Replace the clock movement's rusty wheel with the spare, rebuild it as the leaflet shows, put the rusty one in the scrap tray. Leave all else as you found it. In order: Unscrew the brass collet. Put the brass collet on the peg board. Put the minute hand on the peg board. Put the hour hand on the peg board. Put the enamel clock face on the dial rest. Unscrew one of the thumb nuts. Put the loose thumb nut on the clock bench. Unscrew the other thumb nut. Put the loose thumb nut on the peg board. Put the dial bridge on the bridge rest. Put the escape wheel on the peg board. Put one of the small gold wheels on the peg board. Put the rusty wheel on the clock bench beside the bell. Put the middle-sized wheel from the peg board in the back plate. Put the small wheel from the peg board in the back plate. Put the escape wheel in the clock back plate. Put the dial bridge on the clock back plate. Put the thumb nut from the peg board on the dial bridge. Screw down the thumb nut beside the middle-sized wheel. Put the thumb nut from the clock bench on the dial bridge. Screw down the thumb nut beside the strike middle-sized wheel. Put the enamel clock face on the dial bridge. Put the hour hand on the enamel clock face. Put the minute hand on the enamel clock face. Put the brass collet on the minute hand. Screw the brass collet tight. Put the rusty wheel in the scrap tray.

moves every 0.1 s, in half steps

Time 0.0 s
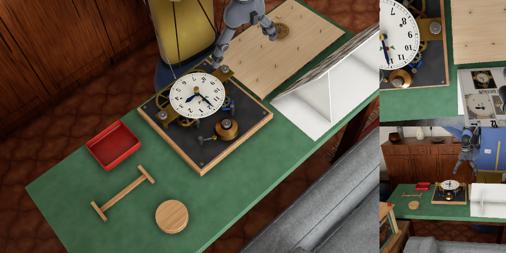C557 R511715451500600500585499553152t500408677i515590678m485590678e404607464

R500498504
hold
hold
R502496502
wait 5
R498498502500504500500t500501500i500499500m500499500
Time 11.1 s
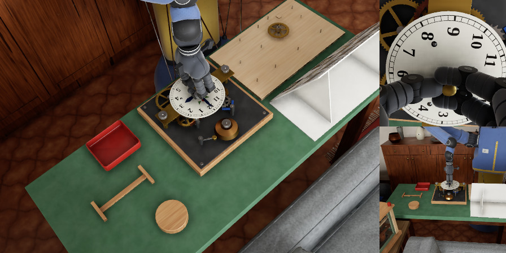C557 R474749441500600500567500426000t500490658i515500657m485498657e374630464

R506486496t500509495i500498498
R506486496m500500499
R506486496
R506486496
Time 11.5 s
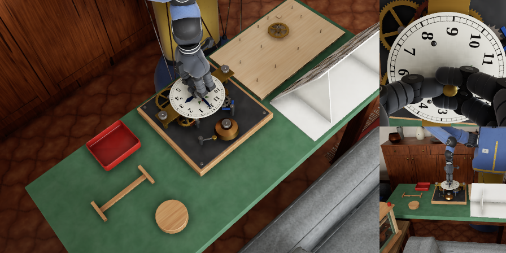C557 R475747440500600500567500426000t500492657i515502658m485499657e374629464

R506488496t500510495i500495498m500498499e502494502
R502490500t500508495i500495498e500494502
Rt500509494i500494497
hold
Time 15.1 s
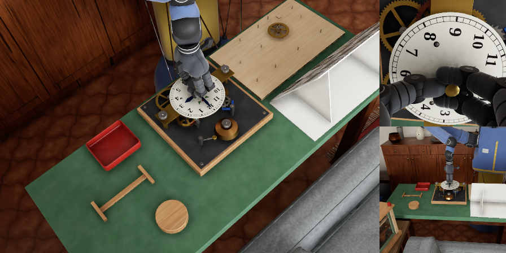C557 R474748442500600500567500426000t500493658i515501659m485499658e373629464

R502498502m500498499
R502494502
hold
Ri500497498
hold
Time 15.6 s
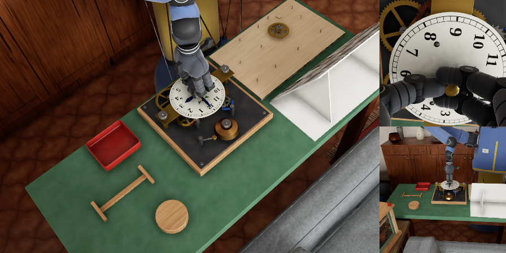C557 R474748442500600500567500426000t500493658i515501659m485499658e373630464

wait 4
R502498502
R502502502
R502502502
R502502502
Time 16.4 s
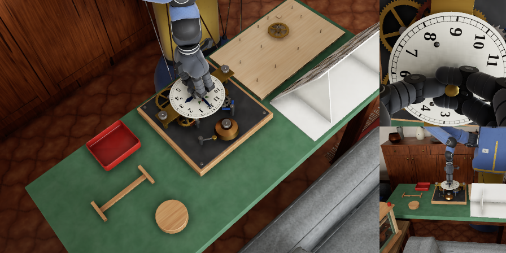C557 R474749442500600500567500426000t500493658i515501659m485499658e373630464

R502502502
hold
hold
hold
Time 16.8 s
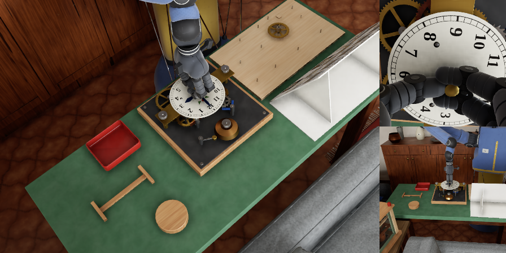C557 R474749442500600500567500426000t500493658i515501659m485499658e373630464

R504500502t500502498i500501500m500502501
R504502500t500494499i500509501m500511502
R506502498t500488501i500517501m500518502
R506500496t500487502i500518502m500519503
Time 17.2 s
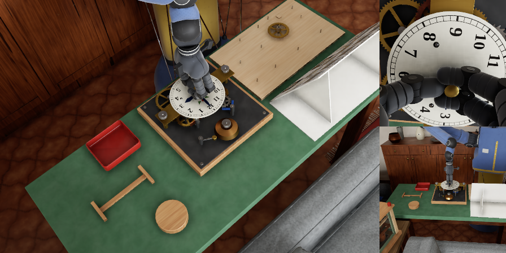C557 R474750442500600500567500426000t500489657i515504657m485502656e374631463

R508500496t500491501i500519503m500521504
R508500496i500518504m500519505
Ri500513503m500515503
Ri500501501m500502501
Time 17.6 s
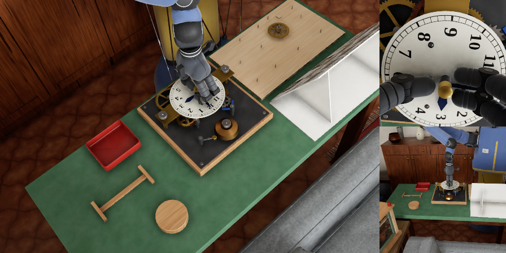C557 R475750440500600500567500426022t500480659i515524660m485524660e375631463

Ri500496500m500496500
Rm500494499
hold
R502496502i500498500
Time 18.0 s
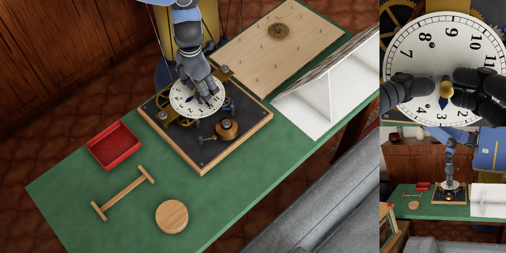C557 R475750441500600500567500426018t500479658i515520660m485520660e374631463

R502490502m500499500
R500484502
R500484504
R500488504
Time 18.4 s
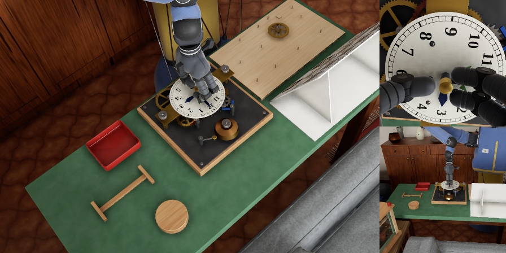C557 R475748441500600500567500426017t500480659i515519660m485519660e374630464

hold
hold
R502498502
hold
Rt500504500i500495500m500495500
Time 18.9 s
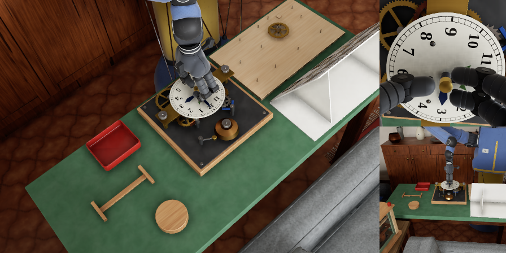C557 R475747441500600500567500426017t500480659i515519660m485519660e374630464

hold
Rt500504500i500495500m500495500
Rt500504500i500495500m500495500
Ri500495500m500495500
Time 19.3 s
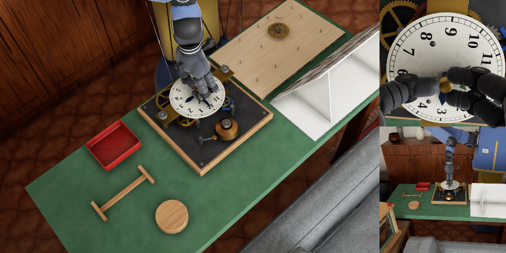C557 R475747441500600500567500426007t500484659i515514660m485514660e374630464

Rt500503500i500495500m500495500
Rt500498500i500495500m500501500
Rt500500499i500499499m500499499
Rt500502498i500499498m500498498
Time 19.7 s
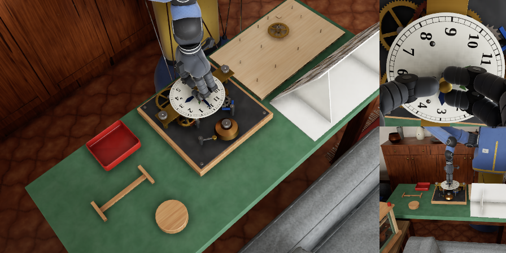C557 R475747441500600500567500426005t500484659i515510660m485513660e374630464

Ri500501499
Rt500502499i500500499
Ri500499500m500498500
hold
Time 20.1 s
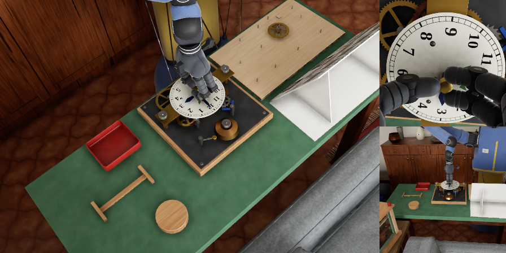C557 R475747441500600500567500426004t500485658i515511660m485512660e374630464

hold
R500480502m500498499
R502462504
R506454506e497478512
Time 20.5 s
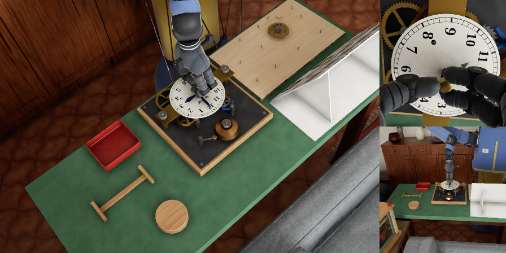C557 R475742441500600500567500426003t500485658i515510660m485512660e373628465

R514456509500496500500t500502500m500497499e506476510
R533474515500484500500e524484499
R553498524500468500500e545490488
R575514535500454500500t500502499e567492481
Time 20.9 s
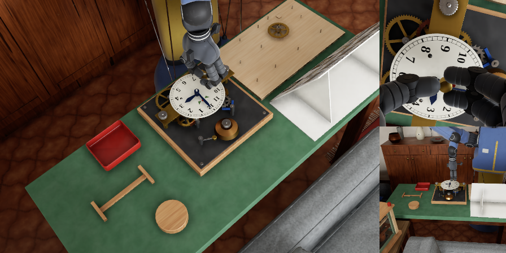C557 R481739444500600500576500435003t500485659i515510660m485512660e379623465

R588522544500444500500e581496476
R594528548500440500500i500498499e589498476
R594528546500438500500e591500478
R594528546500438498500e591502482
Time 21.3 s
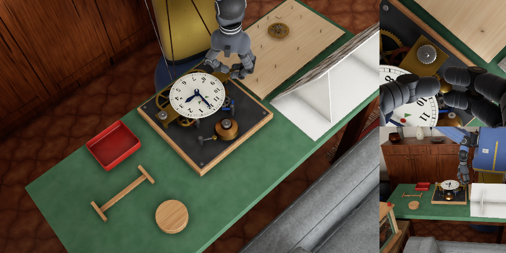C557 R504746454499600500598501481003t500485659i515510660m485512661e401621460

R592528546500440498500e595502486
R592532546500440498500e595508486
R592534546500440498500e595512488
R592534544500442498500e596512494
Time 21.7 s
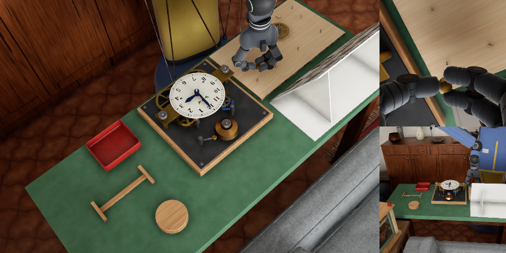C557 R525753464499600500596501527003t500485659i515510660m485512661e424621458

R590536544500442498500e596514498
R584534542500446498500e590516500
R574534537500452498500e580518502
R553538526500468498500e558524497
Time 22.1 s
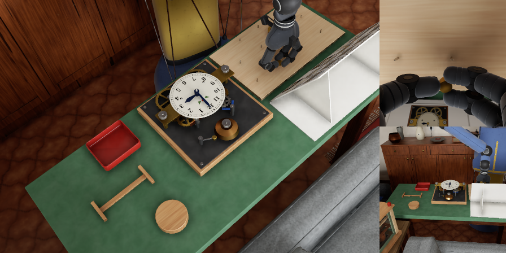C557 R541761471499600500581501559003t500485659i515510660m485512661e446624459

R529540515500484498500e536528492
R512540507e519530487
R502536502e509530486
R500524502e502522490
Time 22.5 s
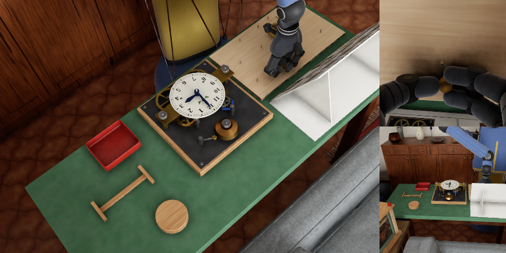C557 R544771473500600500576500564003t500485659i515510660m485512661e452629457

hold
R502500504
hold
R500500502
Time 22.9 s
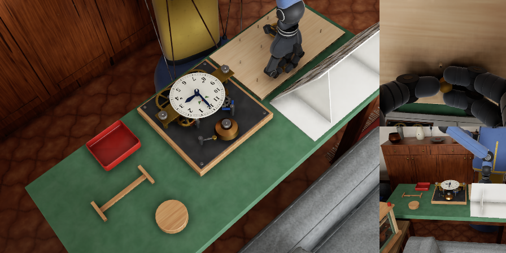C557 R545772473500600500577500564003t500485659i515510660m485511660e452630457

hold
hold
hold
Rt500501500i500499500m500499499
R502498502t500499500i500499500m500499500
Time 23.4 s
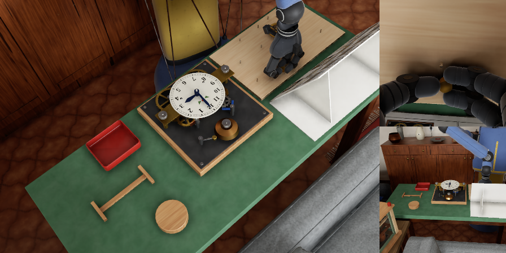C557 R545772473500600500577500564003t500485659i515510660m485512660e452630457

Rt500498500i500502500m500502500
Rt500497500i500503500m500503500
R500498502t500496500i500505500m500505500
Rt500492500i500511500m500510500
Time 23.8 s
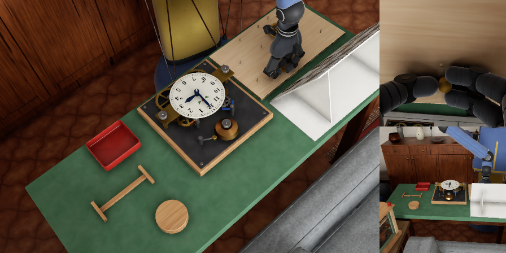C557 R545772473500600500577500564008t500482659i515513660m485514660e452630457

Rt500491500i500511500m500511500
Rt500494500i500508500m500507500
hold
hold
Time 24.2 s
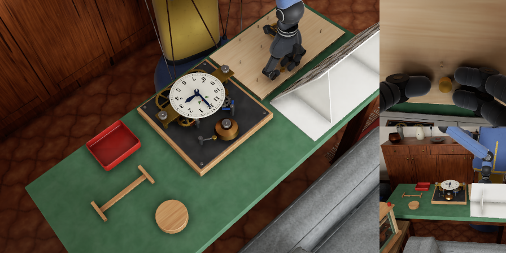C557 R545772473500600500577500564026t500475659i515523660m485523660e452630457

Rt500501500
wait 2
Rt500501500
hold
R502490502t500501500i500499500m500499500
R502474502t500503499i500497499m500497499
R498464502t500505498i500495498m500495498
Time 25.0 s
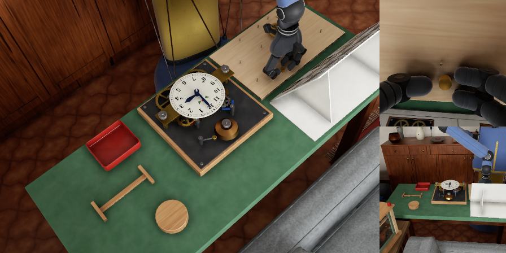C557 R545769473500600500577500564023t500477658i515522660m485522660e451629457

R494462500t500499500i500499500m500499500
R482466491t500499501e472480505
R461470476i500502501e454480502
R442470463e432484497
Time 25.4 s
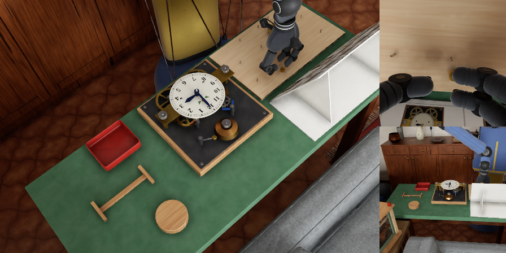C557 R540762470500600500577500564021t500477658i515521660m485521660e444624459

R428470457500498500500e418486496
R422468453e414486500
R420468452e414486502
R420468452e416488506
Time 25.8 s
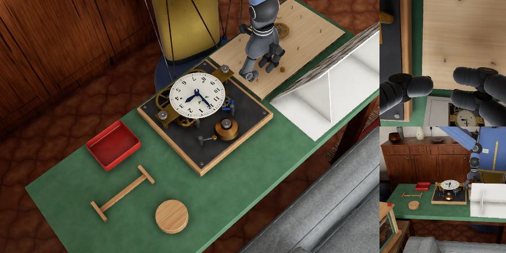C557 R523756460501600500576499565021t500477659i515521660m485521660e425620459

R422470453e418490508
R422468453500498502500e421492511
R422466455e414512502
R422466453e410526498
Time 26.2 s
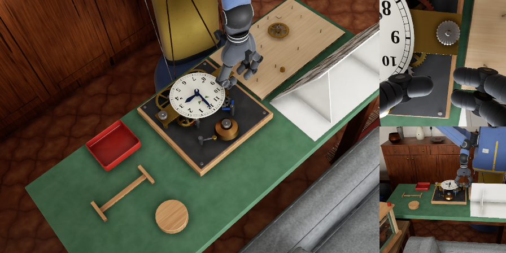C557 R505749449501600500575499566021t500477659i515521660m485521660e405619461

R420468452
R424468455
R432468459500498502500
R443476465e453498516
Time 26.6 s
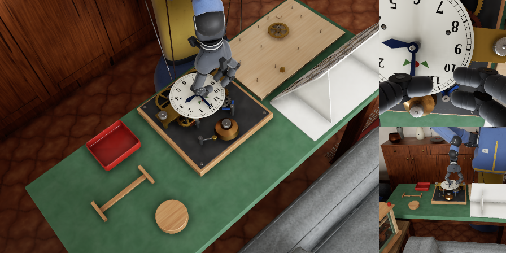C557 R488742438501600501575499566021t500477659i515521660m485521660e387621464

R457494474e470502509
R475512485498500502500
R488526493
R496524500
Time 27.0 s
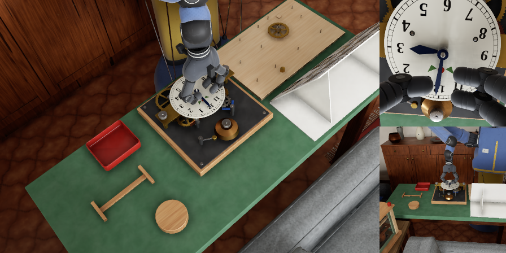C557 R481745434501600500575499566021t500477659i515521660m485521660e382623464

R500510502
hold
hold
R500508500500508500500
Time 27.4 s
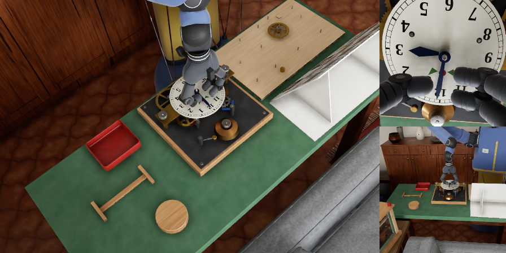C557 R481746434500600500575500566021t500477659i515521660m485521660e382624464

R498520498500514500500
R498516498500510500500
R500506502
R502500504
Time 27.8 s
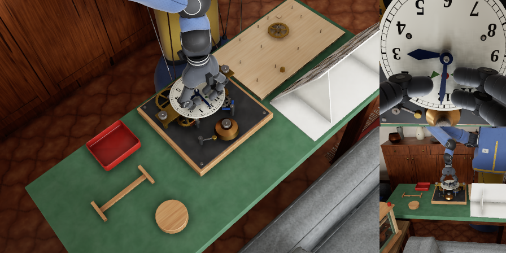C557 R480750433500600500579499561021t500477659i515521660m485521660e382626462

R502500504
hold
hold
hold
Rt500506500i500495500m500495500
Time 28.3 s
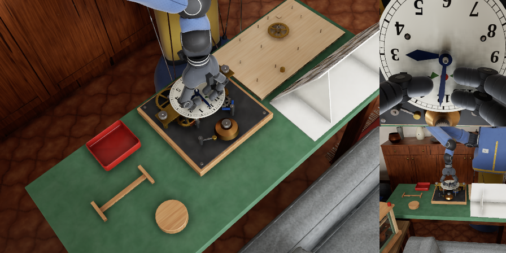C557 R480750433501600500579499561021t500477659i515521660m485521660e382626462

hold
hold
Rt500504500i500495500m500495500
Rt500503500i500495500m500495500
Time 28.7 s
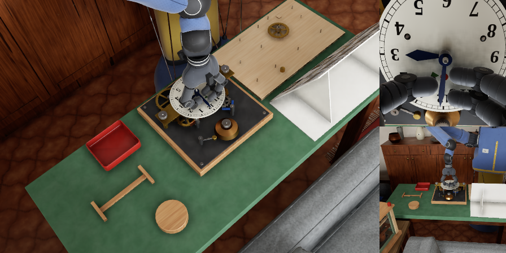C557 R480750433501600500579499561010t500483659i515516660m485516660e382626462

Rt500503500i500495500m500495500
Rt500504500i500495500m500495500
Rt500504500i500495500m500495500
Rt500504499i500495500m500495500
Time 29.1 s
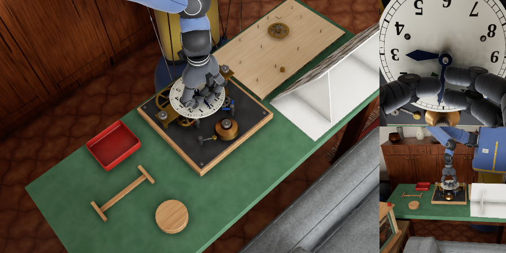C557 R480750433501600500579499561001t500487659i515511660m485510660e382626462

Rt500500499i500499500m500500499
Rt500501498i500499498m500499498
Rt500502498i500498498m500499498
Rt500503498m500498499
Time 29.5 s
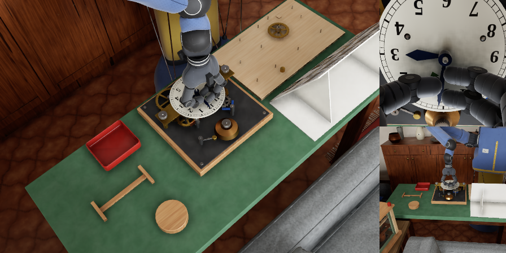C557 R480750433500600500579499561000t500487658i515510660m485509659e382626462

Rt500503499
hold
hold
hold
hold
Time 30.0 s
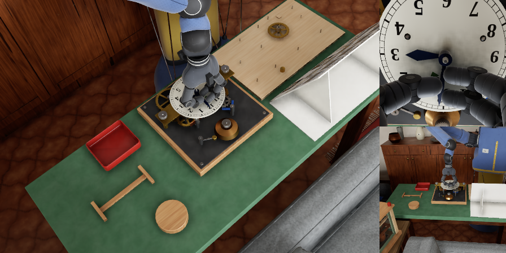C557 R480750433500600500579499561000t500488658i515510660m485510660e382626462

R502484502
R502472502e500486508
R500464502
R502462504
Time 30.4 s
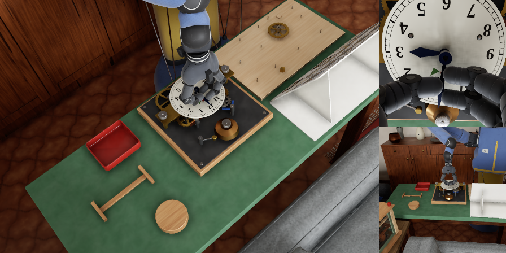C557 R480746433501600500579499561000t500488658i515510660m485510660e382623464

R504458504
R508454508
R519464521
R534484538e528486499
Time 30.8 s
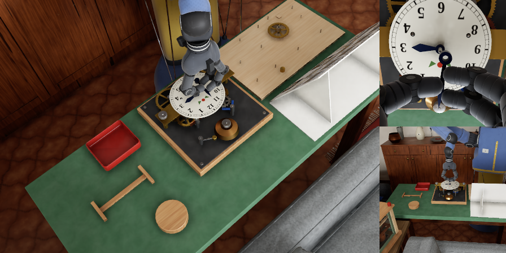C557 R482737435501600500579499561000t500488658i515510660m485510660e382620466

R554502554e544490492
R569512569500498500500e555498486
R575516575e561502483
R575516577500498500500e565502483
